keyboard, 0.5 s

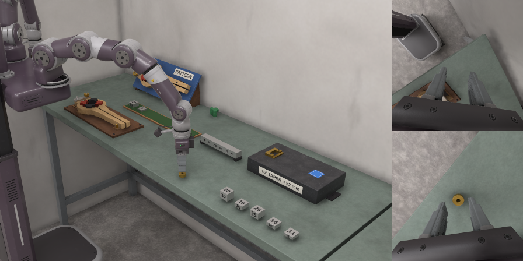R -54 907 1550, -1 100 0, -9 0 100, 44. L -778 771 2257, 0 100 -1, 3 1 100, 44. Base. Camera 961, 0 44 90, 100 0 0

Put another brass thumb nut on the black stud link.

R> f14 w1 L> a1
